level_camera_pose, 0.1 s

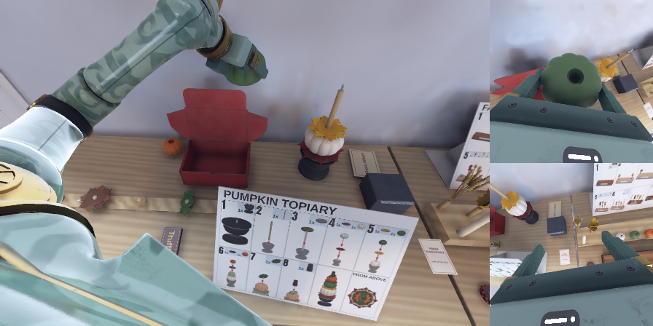R 597 267 207, -1 77 64, 100 0 3, 110. L -3 264 516, 39 69 61, 84 1 -55, 96. Base. Head 33 50. Camera 1476, 0 77 64, 100 0 0
R649567302499577564600500503110 L499566379539569561584501445096 B500500500 E500500

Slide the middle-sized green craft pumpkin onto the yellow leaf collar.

R649567302499576564600500503110 L512567380539569561584501445086
